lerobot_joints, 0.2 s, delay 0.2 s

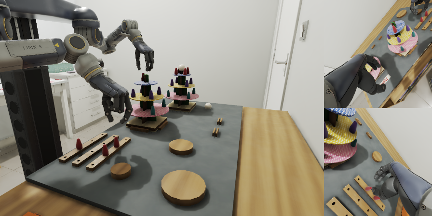R joints 47 72 -93 115 40 -76 54, 465 -118 112, 2 -8 -100, 96 27 0, 23, tips 15 28 124, 24 66 126, 7 66 126, -10 40 66, -21 39 59. L joints 107 81 -72 130 93 -72 3, 334 309 220, 0 0 -100, -94 33 0, 52, tips 15 -13 125, 23 -80 126, 6 -81 126, -10 -40 66, -21 -39 60. Torso joints 561. Base. Camera 822 -595 326, -38 88 -30, 92 39 0
{"right_j1.pos": 46.6, "right_j2.pos": 71.7, "right_j3.pos": -93.3, "right_j4.pos": 115.3, "right_j5.pos": 39.6, "right_j6.pos": -76.1, "right_j7.pos": 54.0, "right_grip.pos": 24, "right_thumb_x.pos": 15.1, "right_thumb_y.pos": 27.7, "right_thumb_z.pos": 124.4, "right_index_x.pos": 24.2, "right_index_y.pos": 66.0, "right_index_z.pos": 125.7, "right_middle_x.pos": 6.5, "right_middle_y.pos": 66.1, "right_middle_z.pos": 125.6, "right_ring_x.pos": -9.7, "right_ring_y.pos": 40.1, "right_ring_z.pos": 66.1, "right_little_x.pos": -21.0, "right_little_y.pos": 39.0, "right_little_z.pos": 59.5, "left_j1.pos": 106.8, "left_j2.pos": 81.3, "left_j3.pos": -71.9, "left_j4.pos": 130.0, "left_j5.pos": 92.9, "left_j6.pos": -72.5, "left_j7.pos": 3.2, "left_grip.pos": 54, "left_thumb_x.pos": 14.7, "left_thumb_y.pos": -13.5, "left_thumb_z.pos": 124.7, "left_index_x.pos": 23.4, "left_index_y.pos": -80.4, "left_index_z.pos": 125.5, "left_middle_x.pos": 6.4, "left_middle_y.pos": -80.6, "left_middle_z.pos": 125.6, "left_ring_x.pos": -9.6, "left_ring_y.pos": -39.9, "left_ring_z.pos": 66.5, "left_little_x.pos": -20.9, "left_little_y.pos": -39.4, "left_little_z.pos": 59.9, "t1.pos": 561.1, "forward.pos": 0.0, "left.pos": 0.0, "turn_left.pos": 0.0}

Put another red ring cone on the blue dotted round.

{"right_j1.pos": 49.6, "right_j2.pos": 68.5, "right_j3.pos": -99.2, "right_j4.pos": 113.8, "right_j5.pos": 33.3, "right_j6.pos": -73.0, "right_j7.pos": 56.6, "right_grip.pos": 24, "right_thumb_x.pos": 15.2, "right_thumb_y.pos": 27.6, "right_thumb_z.pos": 124.4, "right_index_x.pos": 24.2, "right_index_y.pos": 66.5, "right_index_z.pos": 125.7, "right_middle_x.pos": 6.5, "right_middle_y.pos": 66.7, "right_middle_z.pos": 125.5, "right_ring_x.pos": -9.7, "right_ring_y.pos": 40.1, "right_ring_z.pos": 66.2, "right_little_x.pos": -21.7, "right_little_y.pos": 39.0, "right_little_z.pos": 58.8, "left_j1.pos": 106.7, "left_j2.pos": 81.4, "left_j3.pos": -71.8, "left_j4.pos": 129.9, "left_j5.pos": 93.0, "left_j6.pos": -72.5, "left_j7.pos": 3.3, "left_grip.pos": 54, "left_thumb_x.pos": 14.9, "left_thumb_y.pos": -13.7, "left_thumb_z.pos": 124.7, "left_index_x.pos": 23.4, "left_index_y.pos": -80.5, "left_index_z.pos": 125.5, "left_middle_x.pos": 6.3, "left_middle_y.pos": -80.8, "left_middle_z.pos": 125.7, "left_ring_x.pos": -9.6, "left_ring_y.pos": -39.9, "left_ring_z.pos": 66.6, "left_little_x.pos": -20.6, "left_little_y.pos": -39.4, "left_little_z.pos": 60.0, "t1.pos": 560.5, "forward.pos": 0.0, "left.pos": 0.1, "turn_left.pos": 0.0}
